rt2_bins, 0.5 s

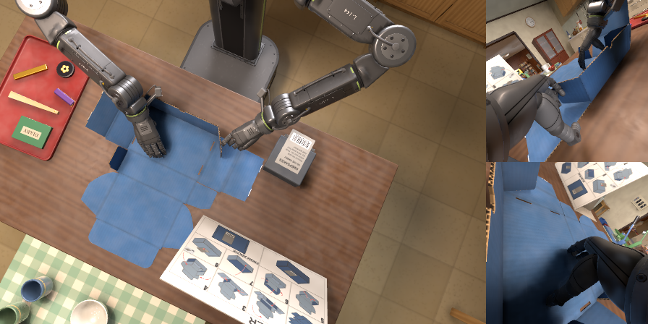R 525 17 13, 3 2 -100, 71 70 3, 81, tips 13 -11 103, 18 89 104, 3 91 105, -10 90 102, -23 88 86. L 433 234 45, 19 -33 -92, -82 46 -34, 38, tips 12 -4 96, 12 -73 97, 5 -37 62, -8 -34 56, -18 -33 50. Base. Camera 607 341 1047, -12 -5 -99, -41 91 1

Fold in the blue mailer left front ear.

0 128 128 128 128 128 128 22 128 128 127 128 128 128 128 127 128 128 128 128 128 128 128 119 88 134 91 144 160 133 128 128 128 129 127 127 128 128 128 128 128 128 128 128 128 128 128 128
